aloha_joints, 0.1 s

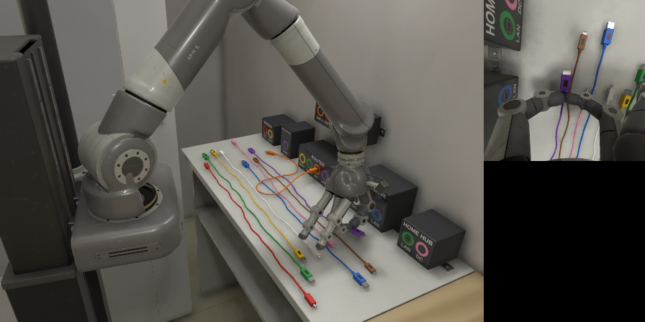R joints -25 38 -25 109 -5 42 152, 584 -15 39, 2 -20 -98, -95 -30 4, 0, tips 0 -12 158, 30 126 155, 0 9 160, -30 127 155. Torso joints 703. Camera 123 -699 648, 22 85 -47, 97 -25 0
[-0.434, 0.657, -0.437, 1.898, -0.095, 0.732, 2.651, 0.00, 0.000, -0.012, 0.158, 0.030, 0.126, 0.155, 0.000, 0.009, 0.160, -0.030, 0.127, 0.155, 0.703]

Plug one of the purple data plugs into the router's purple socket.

[-0.461, 0.561, -0.407, 1.915, -0.188, 0.777, 2.564, 0.00, 0.000, -0.007, 0.155, 0.030, 0.126, 0.156, 0.000, 0.000, 0.155, -0.030, 0.127, 0.155, 0.703]
